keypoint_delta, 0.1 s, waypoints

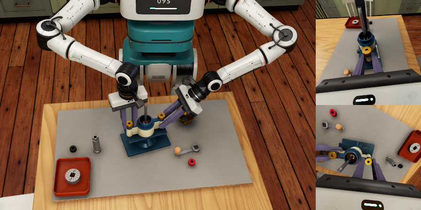R -73 1105 876, 0 100 0, -93 0 -37, 26. L 51 1149 920, -71 66 -25, -33 0 94, 22. Base. Camera 1254, 2 75 66, 100 -3 0

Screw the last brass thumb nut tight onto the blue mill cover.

R500500499476500478523500524 L501499499508500481492500523 B500500501
